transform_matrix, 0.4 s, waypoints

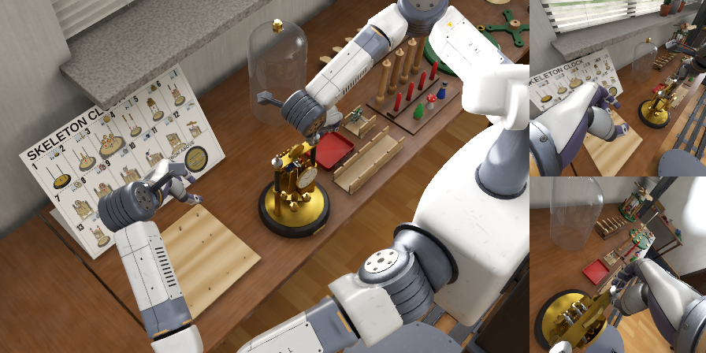R 480 -44 259, 1 -1 -100, 29 -96 1, 19, tips 13 30 124, 24 64 125, 6 63 125, -10 43 56, -22 41 51. L 504 296 363, -24 -52 -82, -91 42 0, 21, tips 16 -22 124, 15 -72 126, 6 -43 74, -10 -40 66, -22 -39 59. Base. Camera -87 645 1322, 43 -40 -81, -70 -71 -2
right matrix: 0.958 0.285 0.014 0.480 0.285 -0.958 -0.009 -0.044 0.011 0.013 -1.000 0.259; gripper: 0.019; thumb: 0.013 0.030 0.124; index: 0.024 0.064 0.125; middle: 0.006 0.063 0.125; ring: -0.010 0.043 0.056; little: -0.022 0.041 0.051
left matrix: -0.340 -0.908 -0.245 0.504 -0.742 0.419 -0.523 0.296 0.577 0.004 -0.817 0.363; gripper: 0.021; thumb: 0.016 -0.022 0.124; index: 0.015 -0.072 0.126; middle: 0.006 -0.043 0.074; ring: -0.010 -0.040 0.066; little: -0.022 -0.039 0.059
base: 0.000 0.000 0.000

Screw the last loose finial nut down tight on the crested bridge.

right matrix: 0.607 0.795 0.014 0.482 0.795 -0.607 -0.001 -0.045 0.008 0.012 -1.000 0.262; gripper: 0.026; thumb: 0.014 0.027 0.124; index: 0.024 0.067 0.125; middle: 0.006 0.067 0.125; ring: -0.010 0.043 0.055; little: -0.021 0.041 0.052
left matrix: -0.340 -0.908 -0.245 0.504 -0.743 0.419 -0.523 0.295 0.577 0.004 -0.817 0.364; middle: 0.006 -0.044 0.074; little: -0.021 -0.039 0.059
